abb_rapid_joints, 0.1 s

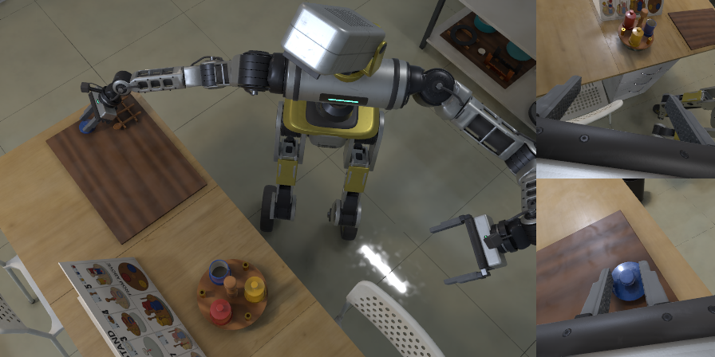R joints -34 26 78 66 -118 39 -31, 23 -790 39, 37 -67 -65, -88 -48 0, 35. L joints 59 60 -31 93 -66 89 -43, 467 248 380, 16 -75 -65, -97 -24 4, 110. Torso joints 431. Base. Camera 864 -127 1511, -43 -3 -90, -10 99 2
T_ROB_R: MoveAbsJ [-33.5,25.5,77.9,66.0,-118.5,39.2,-31.1], vmax, fine, tool0;
T_ROB_R: g_MoveTo 35.3;
T_ROB_L: MoveAbsJ [59.0,60.0,-30.7,93.4,-65.9,88.8,-42.7], vmax, fine, tool0;
T_ROB_L: g_MoveTo 110.0;
Set_torso [431.4];
Set_base [0.0,0.0,0.0];

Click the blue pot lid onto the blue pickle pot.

T_ROB_R: MoveAbsJ [-33.5,25.3,77.9,66.5,-119.3,39.1,-30.1], vmax, fine, tool0;
T_ROB_R: g_MoveTo 0.3;
